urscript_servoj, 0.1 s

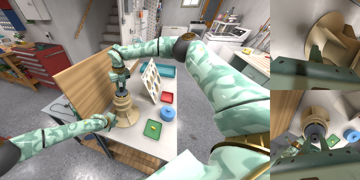R joints 110 24 -115 76 -98 91 -161, 549 -154 1091, 1 0 -100, 2 -100 0, 29. L joints 73 9 -112 76 59 -33 134, 492 -69 851, 32 -49 -81, 45 -67 59, 0. Torso joints 408. Base. Head -26 41. Camera 119 -37 1453, 68 -34 -65, -44 -90 0
servoj([1.9219, 0.4105, -2.0061, 1.3259, -1.7080, 1.5845, -2.8139]) # right
rq_move(189) # right
servoj([1.2688, 0.1639, -1.9509, 1.3250, 1.0364, -0.5845, 2.3340]) # left
rq_move(255) # left
set_torso([0.408])
set_base([0.000, 0.000, 0.0000])
set_head([-0.4611, 0.7116])

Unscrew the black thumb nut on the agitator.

servoj([1.9210, 0.4085, -2.0061, 1.3243, -1.7073, 1.5852, -2.8151]) # right
rq_move(255) # right
servoj([1.2671, 0.1608, -1.9546, 1.3179, 1.0422, -0.5821, 2.3286]) # left
rq_move(253) # left
set_base([0.000, 0.000, 0.0001])
